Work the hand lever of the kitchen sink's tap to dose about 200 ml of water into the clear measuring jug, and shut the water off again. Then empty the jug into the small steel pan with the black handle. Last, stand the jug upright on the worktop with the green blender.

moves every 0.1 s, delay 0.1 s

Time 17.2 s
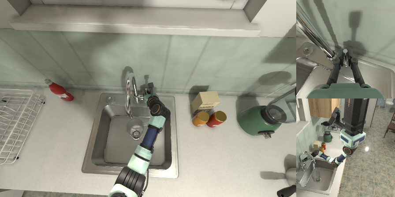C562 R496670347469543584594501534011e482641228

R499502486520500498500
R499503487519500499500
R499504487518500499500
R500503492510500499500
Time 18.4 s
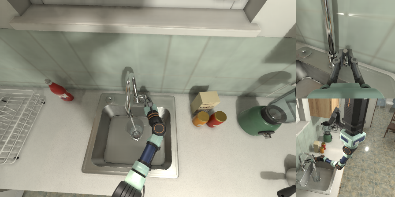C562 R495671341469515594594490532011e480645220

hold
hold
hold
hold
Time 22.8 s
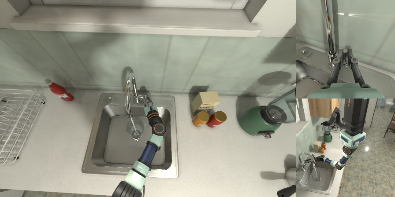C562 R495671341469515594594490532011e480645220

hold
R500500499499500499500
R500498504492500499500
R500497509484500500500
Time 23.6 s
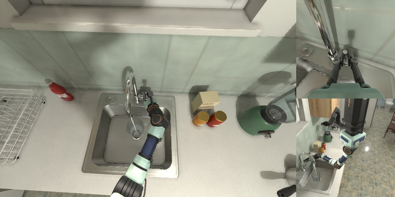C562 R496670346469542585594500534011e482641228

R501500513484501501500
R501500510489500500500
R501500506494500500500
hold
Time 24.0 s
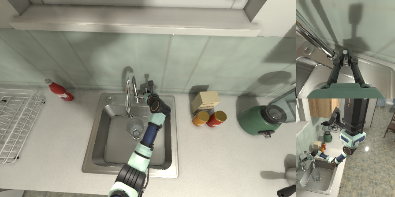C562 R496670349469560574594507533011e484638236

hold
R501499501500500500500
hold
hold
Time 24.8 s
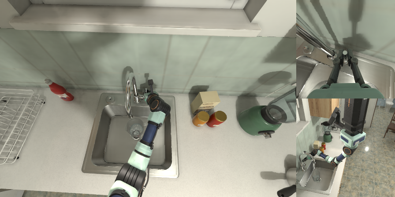C562 R496670349469560574594507533011e484638235

hold
R501500500500500500519
hold
hold
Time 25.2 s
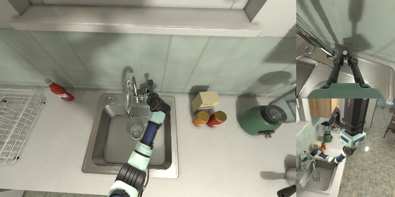C562 R496670349470560574594507533015e484638235

hold
hold
R500499500
R501497499501500501500
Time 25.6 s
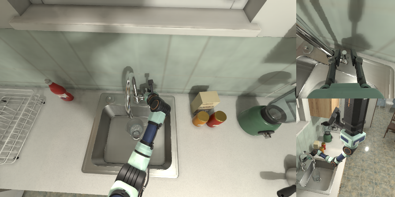C562 R496670349469560574594507533030e484638235

R504494492503500501500
R507492481505500500500
R509497472504500499500
R511504468503500498500
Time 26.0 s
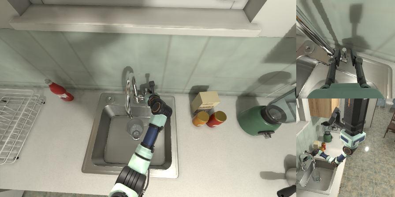C562 R498667342470556577594505533030e483641229

R512517464501501497500
R512529462499501496500
R511538461497500496500
R511539461495500496503
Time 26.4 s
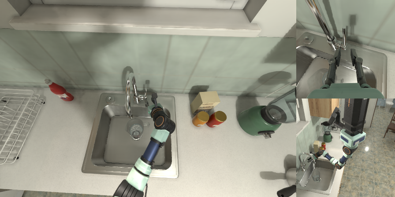C562 R503675329473557577595501532030e480645217

R509541459493500497500
R507540460493499497500
R504541463493499498500
R500544466493501499500
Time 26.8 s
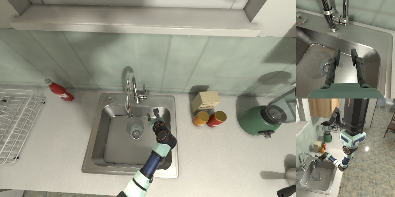C562 R507692313475565572594500533033e476647208

R496542475494503500500
R493540482495504500500
R493533489497504500500
R494521495498503500500
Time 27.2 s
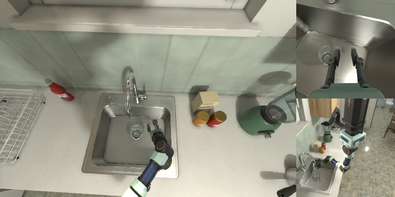C562 R505709303477570568595503530033e474648205

R497511498499502500500
R498505499
hold
hold
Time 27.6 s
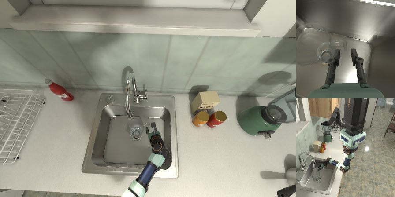C562 R503713302479571567596503527033e473648204

hold
R499504503500501501500
R498509507500501501496
R497514512
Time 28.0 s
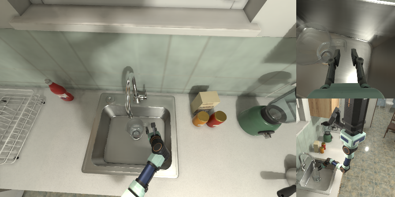C562 R503715303479570568596504527032e474648205

R496518515500500500495
R495518516
R495516515
R496511511
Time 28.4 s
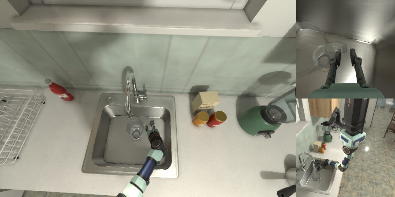C562 R501722309478570568596504527027e478646213

R498507506
R499504503
hold
hold
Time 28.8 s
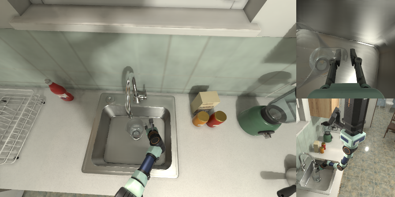C562 R500725312478570568596504527027e479646215

R500499500500501500473
hold
R500500500
hold
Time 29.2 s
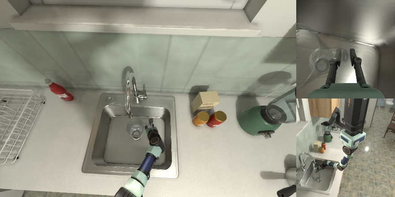C562 R500724312479570568597504526010e479646215

hold
hold
hold
hold
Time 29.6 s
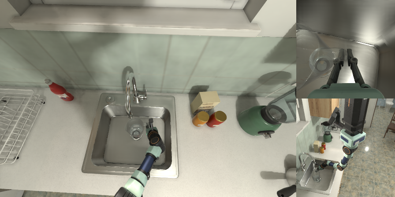C562 R500724312479570568597504526009e479646215

R500497500
R501492499
R502483498
R505474496500501501500
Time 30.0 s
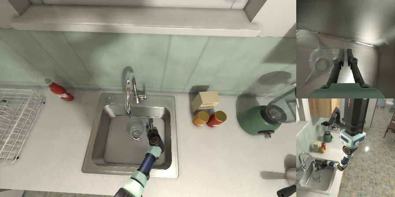C562 R501721311480571568597503526009e477646213

R510464491500503501500
R515459486500505501500
R519454481500506501500
R522452479500507501500
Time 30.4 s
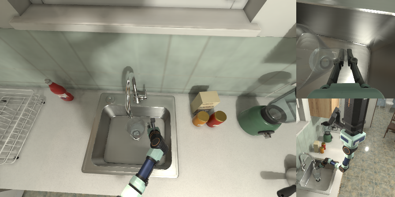C562 R505708307483571568598503521009e473648204

R524452478500507501500
R524452478501507501500
R524451477501507501500
R524452477500508501500
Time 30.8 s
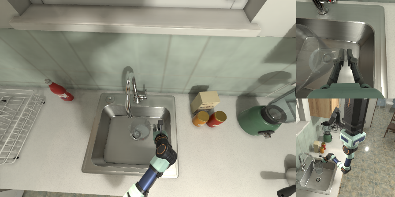C562 R515688297489571570599503512009e470648199

R524452477500509501500
R524451476500511501500
R523451476500514501500
R522453476500517501500
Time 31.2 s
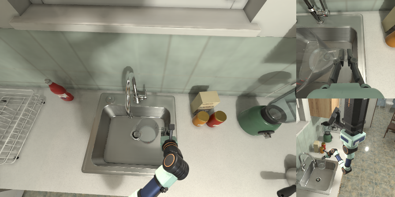C562 R526665286500571571600504495009e470648198

R520457478501517501500
R518462480501516501500
R512473487500511501500
R508483492500507501500
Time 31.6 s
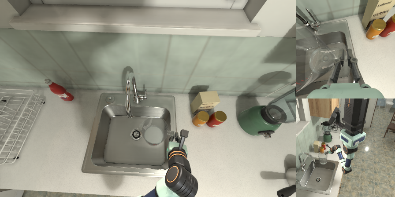C562 R532651278514571569597504476009e471648199

R504492496
R502496498
hold
hold
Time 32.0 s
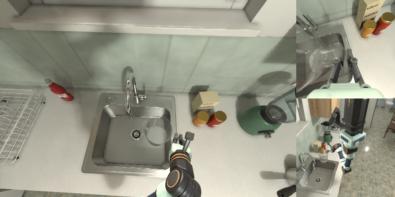C562 R534648276517571569596504472009e471648199

hold
hold
R500499500501501502500 B503499495
B509496487
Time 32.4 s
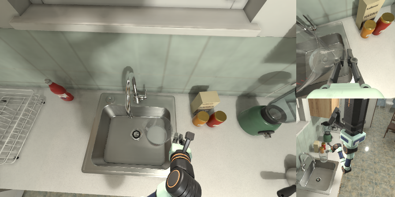C562 R534648276517571569596505471009e471648199

B515492477
B521489468
B527486459
B533483451
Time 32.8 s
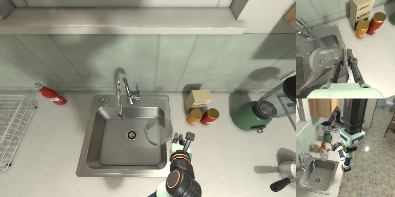C563 R541644273520570568594505467009e475644199

B538480443
B542477436
B546474429
B548473425
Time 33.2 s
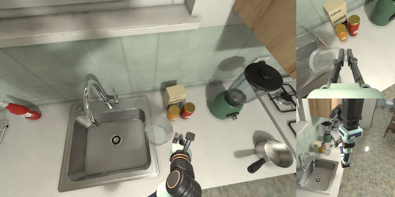C563 R547644271522570568593505464009e478644199

B552471419
R500499500499500501500 B554469416
B555468414
B555468413
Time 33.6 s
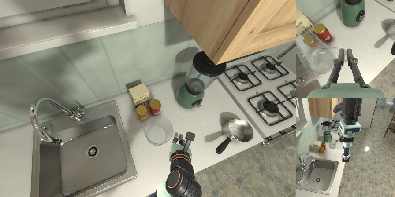C562 R545643275522571567593505464009e481643204

B554469415
B554469416
B553470418
R500500500 B551471421
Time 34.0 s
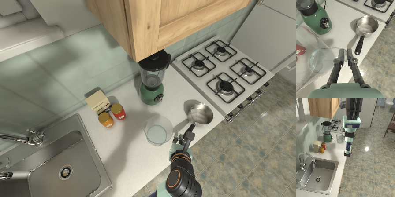C563 R548650273522571567593505464009e483650202

B548473425
B544475431
B540477437
B535480445
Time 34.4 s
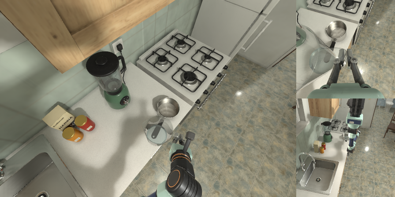C564 R548643275521571567593505465009e480643203

B531484452
B526487461
B520490471
B514493479
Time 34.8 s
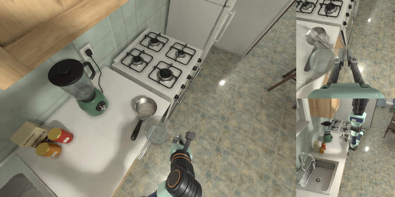C563 R539647276519571568594505468009e474647201

B507497489
hold
hold
hold
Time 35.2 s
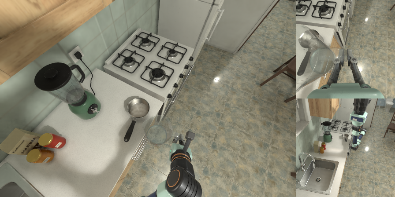C563 R536644270517571568596505471009e474643193

R500499500501500501500
hold
hold
R500499504500500499500
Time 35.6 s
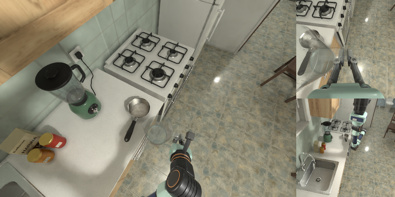C563 R537643270517571569595505471009e474643193

R501500510499500497500
R502500519498499494500
R503501527498499491500
R503501535497499487500
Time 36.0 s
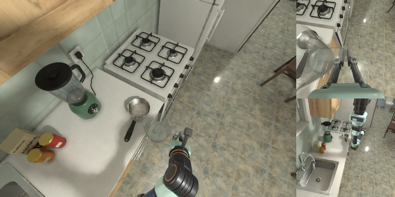C563 R538644277524571566596495471009e475643195

R503502539496498485500
R504501540496498484500
R504501539496498484500
R502501538496498484500
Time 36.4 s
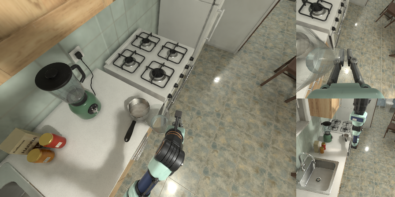C563 R539645291538568563592473474009e478643202

R502501534496498484500
R502501529496498484500
R502500525496498484500
R499499521496498483500
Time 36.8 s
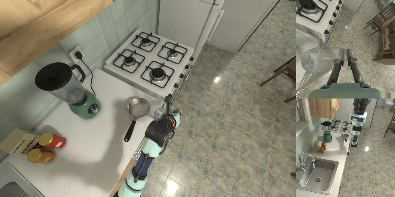C563 R540646305553561559583449478009e478641208

R496496518496498483500
R490494513496499484500
R486491510496499484500
R483491507496500485500
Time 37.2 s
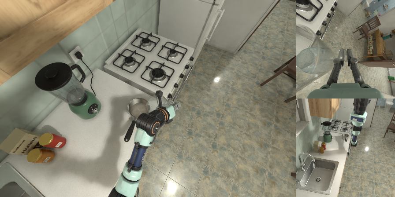C563 R537644312567548557566426484009e476641210

R484491505497500487500
R484492504498500490500
R486493503498499492500
R486494504498500491500
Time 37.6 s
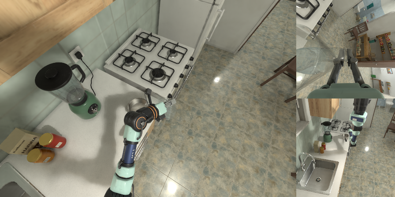C563 R531641314574539555554417487009e474641210

R486494504498500491500
R487493504498500492500
R489492503498500492500
R490492503498500492500
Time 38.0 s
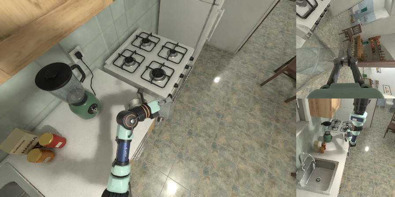C563 R526639315579531554543410490009e472641211

R489492503498500492500
R489492503498499492500
R489493503499499492500
R489494503499500493500
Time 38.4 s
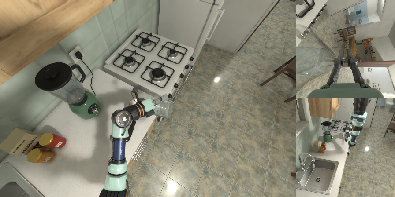C563 R521636316582523553531405493009e471641211

R488494503498500493500
R488493503498500492500
R488494503498500492500
R488494503498500492500
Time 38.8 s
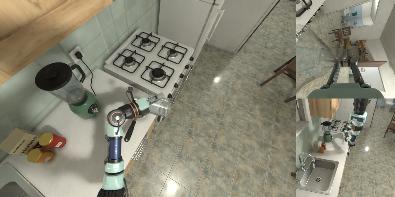C563 R516633317584514552520402495009e469641212

R487494503498500492500
R486495504498500491500
R486495504498500491500
R485496504498499491500
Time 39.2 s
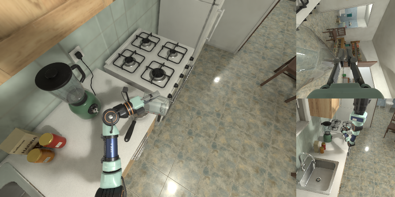C563 R510631319585504552506400499009e468641214

R485496503498499491500
R485497504498500490500
R485497504498500490500
R486497504498500492500
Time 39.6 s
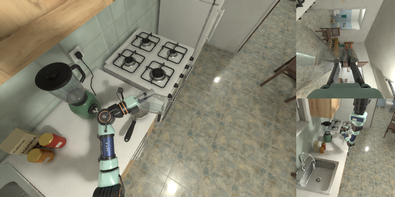C563 R504630320585494552492400502009e466640215

R488498503498500493500
R491498503498500494500
R494499501499500496500
R497499501
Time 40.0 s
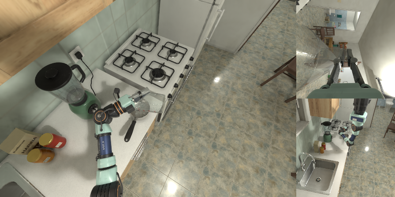C563 R500629321584489552484401504009e465640216

R499500501500500499500
hold
hold
hold
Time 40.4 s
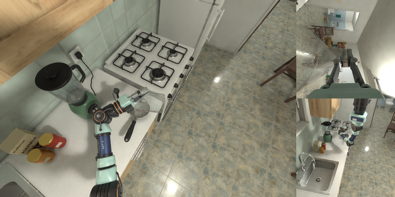C563 R499629322584488552483401504009e465640216

hold
hold
hold
hold
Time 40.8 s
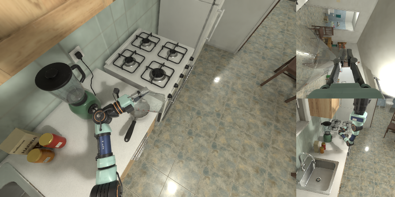C563 R499629322584488552483401504009e465640216

hold
hold
hold
hold
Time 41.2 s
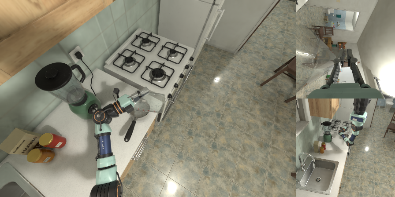C563 R499629321584488552483401504009e465640216

hold
hold
hold
hold
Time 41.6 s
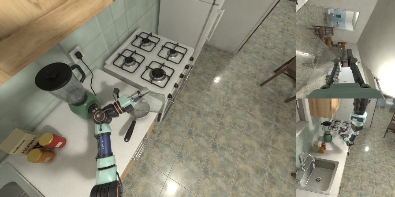C563 R499629321584488552483401504009e465640216

hold
hold
hold
hold
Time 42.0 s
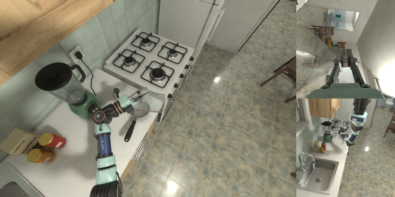C563 R499629321584488552483401504009e465640216

hold
hold
hold
hold
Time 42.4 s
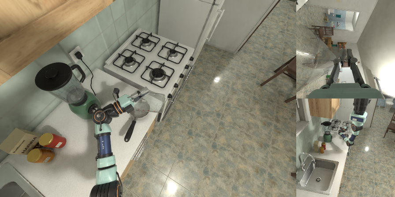C563 R499629321584488552483401504009e465640216

hold
hold
hold
hold
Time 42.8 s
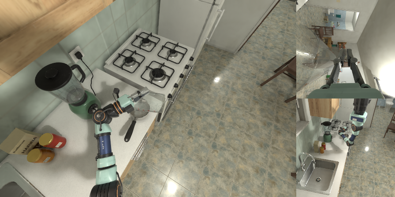C563 R499629321584488552483401504009e465640216

hold
hold
hold
R503501499500500501500
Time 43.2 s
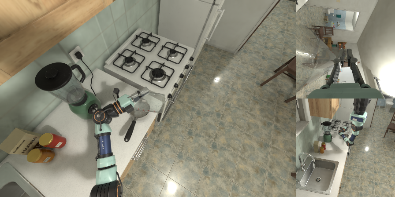C563 R499629321584488552483401504009e465640216

R507502498501500504500
R514503496502500508500
R520504495503500512500
R524505494503500515500
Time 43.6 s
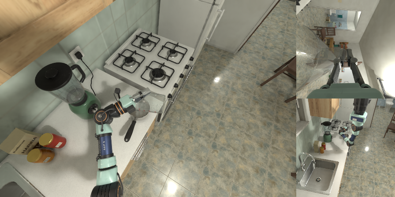C563 R503630320585494552492400502009e467640214

R523505494504500518500
R515504493503499519500
R503502493502498518500
R489498494501496518500
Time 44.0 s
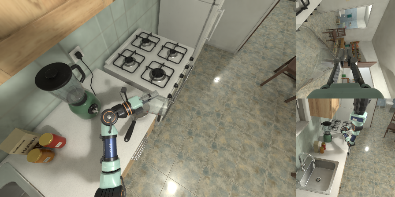C563 R511632317583516554520402497009e469641212

R477495495500495519500
R469494495499495518500
R466494495499494518500
R465496495499494518500
